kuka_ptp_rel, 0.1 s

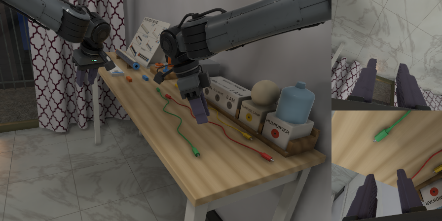R joints 4 29 -78 100 19 -97 144, 179 -154 128, 3 -42 -91, 100 7 0, 32. L joints -9 36 -55 101 42 -76 84, 266 281 127, 19 38 -91, -90 44 0, 32. Torso joints 699. Base. Camera -417 -231 415, 86 27 -43, 32 -94 7

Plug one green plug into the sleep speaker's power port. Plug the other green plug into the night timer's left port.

R: PTP_REL {A1 0.08, A2 -0.20, A3 0.06, A4 -0.14, A5 -0.03, A6 -0.01, A7 -0.04}
L: PTP_REL {A1 -0.05, A2 0.06, A3 0.28, A4 0.04, A5 -0.15, A6 0.02, A7 -0.07}
SET_base({forward 11.3, left 13.8, turn_left -3.70})
